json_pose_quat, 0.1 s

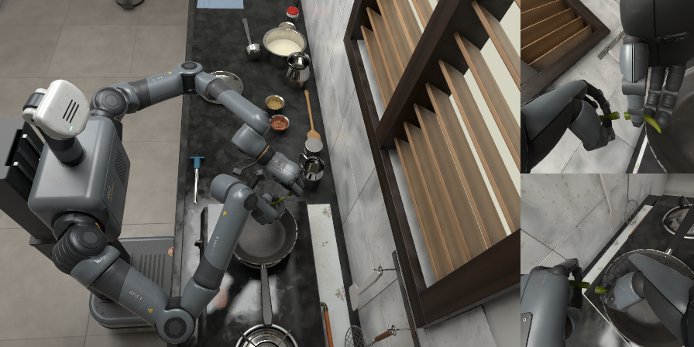R 587 -40 245, 47 63 -62, 43 -78 -46, 3, tips 16 38 123, 24 58 124, 6 58 125, -13 52 121. L 646 -17 260, 49 -20 -85, -62 60 -50, 0, tips 18 -33 107, 24 -53 108, 6 -45 63, -14 -43 56. Camera 456 -570 1276, 7 52 -85, 100 -6 5
{"right": {"position": [0.587, -0.040, 0.245], "rotation": [0.306, -0.890, -0.134, -0.311], "gripper": 0.003, "thumb": [0.016, 0.038, 0.123], "index": [0.024, 0.058, 0.124], "middle": [0.006, 0.058, 0.125], "ring": [-0.013, 0.052, 0.121]}, "left": {"position": [0.646, -0.017, 0.260], "rotation": [0.189, -0.400, 0.875, -0.199], "gripper": 0.000, "thumb": [0.018, -0.033, 0.107], "index": [0.024, -0.053, 0.108], "middle": [0.006, -0.045, 0.063], "ring": [-0.014, -0.043, 0.056]}}

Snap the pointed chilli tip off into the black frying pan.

{"right": {"position": [0.578, -0.045, 0.241], "gripper": 0.000, "thumb": [0.021, 0.067, 0.110], "index": [0.024, 0.041, 0.117], "middle": [0.006, 0.049, 0.120], "ring": [-0.013, 0.052, 0.120]}, "left": {"position": [0.647, -0.017, 0.260], "rotation": [0.188, -0.400, 0.875, -0.199], "thumb": [0.023, -0.049, 0.099], "index": [0.023, -0.039, 0.098], "middle": [0.006, -0.045, 0.064], "ring": [-0.013, -0.043, 0.056]}}
